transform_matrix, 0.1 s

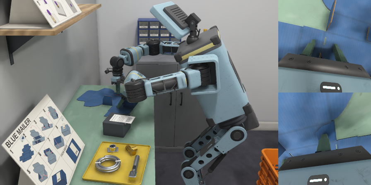R 592 -76 23, 0 -1 -100, -9 -100 1, 0. L 527 99 18, 52 -4 -85, -7 -100 0, 60. Base. Camera 63 1674 751, 20 -91 -37, -98 -21 0
right matrix: 0.996 -0.093 -0.002 0.592 -0.093 -0.996 -0.014 -0.076 -0.001 0.014 -1.000 0.023; gripper: 0.000
left matrix: 0.850 -0.070 0.522 0.527 -0.060 -0.998 -0.036 0.099 0.523 -0.001 -0.852 0.018; gripper: 0.060
base: 0.000 0.000 0.000

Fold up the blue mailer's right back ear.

right matrix: 0.996 -0.092 -0.004 0.593 -0.092 -0.996 -0.014 -0.076 -0.003 0.014 -1.000 0.022
left matrix: 0.852 -0.072 0.519 0.526 -0.062 -0.997 -0.037 0.097 0.520 -0.001 -0.854 0.005
